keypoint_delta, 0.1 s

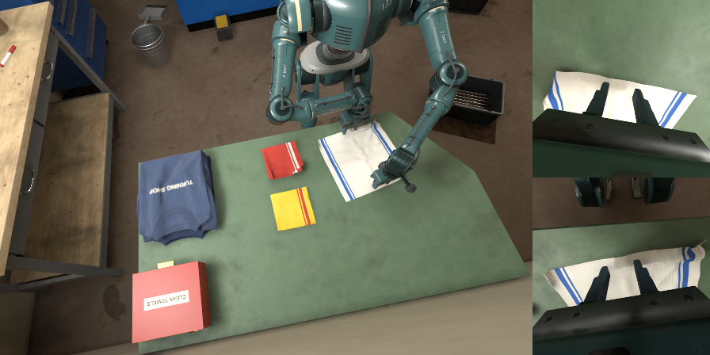R 273 1013 631, 1 100 0, 94 -1 34, 41. L 363 1011 382, 0 100 1, -94 0 -35, 41. Base. Camera 1843, -7 92 38, 100 8 0

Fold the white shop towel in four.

R499511500501501500501500500 L500512500500500500500500500 B500500500
